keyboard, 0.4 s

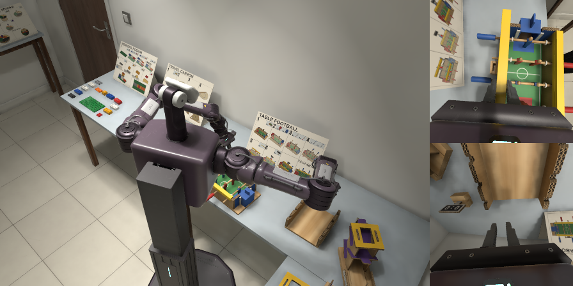R 522 1294 1030, 40 90 14, -70 21 68, 20. L 50 1307 1311, 29 90 -31, -71 -1 -70, 20. Base. Camera 1446, -1 68 74, 100 2 0

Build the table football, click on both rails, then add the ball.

L> a1 f25 s1 e1 l1 x20
